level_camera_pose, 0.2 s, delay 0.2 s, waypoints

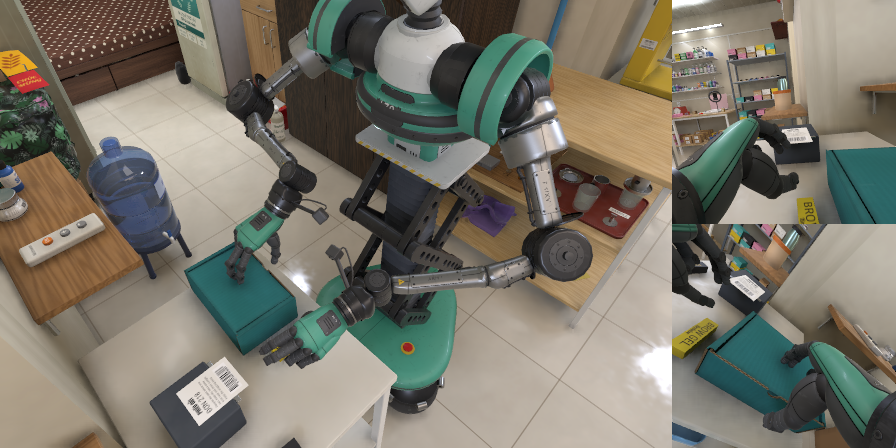R -187 733 595, -17 98 -11, -73 -20 -66, 79, tips 15 -1 124, 24 92 126, 6 94 125, -9 40 66, -21 39 60. L -125 727 400, -75 66 -9, 38 54 76, 37, tips 15 -21 124, 24 -73 125, 6 -72 126, -10 -40 66, -21 -39 60. Base. Camera 811, -1 71 70, 100 2 0
R453683399483598489427480434079t500500500i500500500m500500500r500500500l500500500 L469682350425566491538554576037t500500500i500500500m500500500r500500500l500500500 B500500500

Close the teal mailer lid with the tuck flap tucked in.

R453685399484598490427482434077t499501500i500501499m500496500 L468684348427565481540564566038
